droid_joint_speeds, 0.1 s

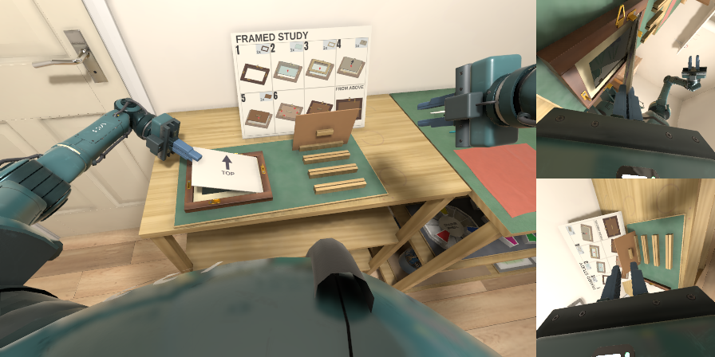R joints 76 61 -65 125 -118 67 132, 505 -178 272, 67 31 -68, -62 -27 -74, 18. L joints 46 44 -42 48 -55 106 -3, 469 291 89, -24 -91 -33, 14 -37 92, 1. Torso joints 397. Base. Head 13 51. Camera 104 17 519, 61 14 -78, 22 -97 0

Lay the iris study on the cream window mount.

[0.00, 0.00, 0.00, 0.01, 0.00, 0.00, 0.00, 0.84, -0.01, 0.01, 0.00, 0.01, 0.00, 0.00, 0.00, 1.00, 0.000, 0.000, 0.000, 0.00, 0.00, 0.00]
